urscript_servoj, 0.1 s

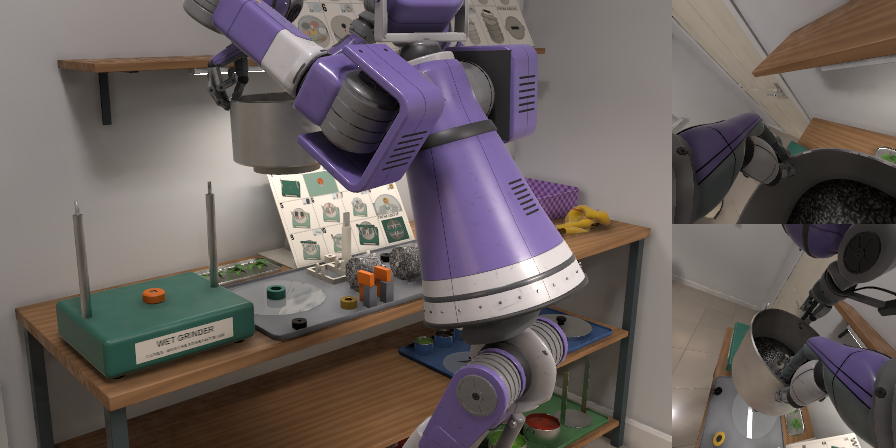R joints 107 65 -49 130 102 -86 22, 359 -157 459, -1 0 -100, 69 73 -1, 0, tips 14 41 125, 22 54 125, 7 54 125, -10 43 55. L joints 143 7 -102 85 90 -105 116, 507 4 459, 0 1 -100, -69 -73 -1, 0, tips 17 -41 124, 24 -52 126, 7 -52 125, -10 -43 56. Torso joints 479. Base. Camera -598 1079 610, 59 -76 -26, -79 -61 0
servoj([1.8752, 1.1355, -0.8509, 2.2766, 1.7826, -1.4952, 0.3857]) # right
rq_move(255) # right
set_thumb([0.014, 0.041, 0.125]) # right
set_index([0.022, 0.054, 0.125]) # right
set_middle([0.007, 0.054, 0.125]) # right
set_ring([-0.010, 0.043, 0.055]) # right
servoj([2.4933, 0.1306, -1.7857, 1.4754, 1.5714, -1.8256, 2.0167]) # left
rq_move(255) # left
set_thumb([0.017, -0.041, 0.124]) # left
set_index([0.024, -0.052, 0.126]) # left
set_middle([0.007, -0.052, 0.125]) # left
set_ring([-0.010, -0.043, 0.056]) # left
set_torso([0.479])
set_base([0.000, 0.000, 0.0000])

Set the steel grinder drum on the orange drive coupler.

servoj([1.9284, 0.9728, -0.9016, 2.2458, 1.6867, -1.5296, 0.5302]) # right
set_thumb([0.018, 0.074, 0.107]) # right
set_index([0.020, 0.041, 0.119]) # right
set_middle([0.005, 0.042, 0.118]) # right
servoj([2.4876, 0.2244, -1.7930, 1.4940, 1.5261, -1.7908, 1.9178]) # left
rq_move(254) # left
set_thumb([0.019, -0.070, 0.109]) # left
set_index([0.019, -0.034, 0.118]) # left
set_middle([0.004, -0.037, 0.115]) # left
set_base([0.000, 0.000, -0.0001])
